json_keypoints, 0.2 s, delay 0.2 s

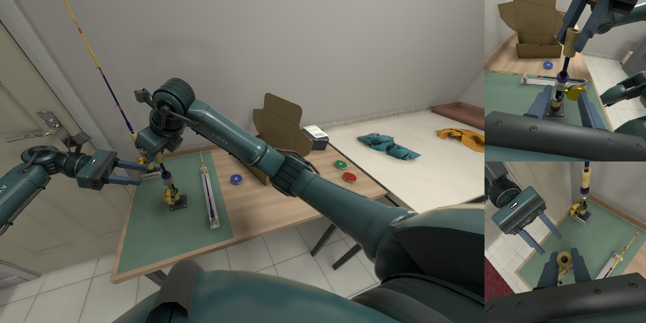R 521 100 237, 37 46 -80, 78 -63 0, 23. L 523 168 171, -14 -91 -39, -99 16 -1, 46. Base. Head -17 41. Camera 109 -26 518, 72 -22 -66, -30 -95 0
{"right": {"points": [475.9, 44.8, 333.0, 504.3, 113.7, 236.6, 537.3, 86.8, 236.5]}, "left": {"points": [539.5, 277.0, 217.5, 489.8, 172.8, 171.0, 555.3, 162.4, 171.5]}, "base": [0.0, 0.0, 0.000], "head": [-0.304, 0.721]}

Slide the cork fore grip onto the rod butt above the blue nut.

{"right": {"points": [478.1, 44.4, 327.2, 505.9, 111.9, 230.2, 534.6, 89.0, 229.4]}, "left": {"points": [540.0, 277.2, 216.9, 490.1, 173.0, 170.5, 555.7, 162.6, 170.9]}, "base": [0.2, 0.0, 0.000]}
